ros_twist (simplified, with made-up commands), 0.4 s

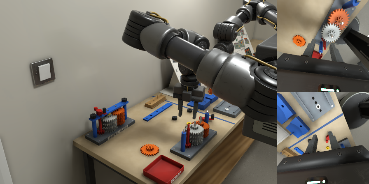R 397 -269 933, 0 0 -100, -94 34 0, 35. L 388 29 949, 0 0 -100, -96 -29 0, 45. Base. Camera -69 867 1487, 58 -69 -42, -77 -64 -2

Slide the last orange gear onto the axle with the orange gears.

right_twist: {linear: {x: 0.000, y: 0.000, z: 0.000}, angular: {x: 0.00, y: 0.00, z: 0.00}}
right_gripper: {position: 0.035}
left_twist: {linear: {x: 0.121, y: 0.152, z: -0.076}, angular: {x: -0.01, y: 0.00, z: 0.66}}
left_gripper: {position: 0.044}
cmd_vel: {linear: {x: 0.000, y: 0.000}, angular: {z: 0.000}}
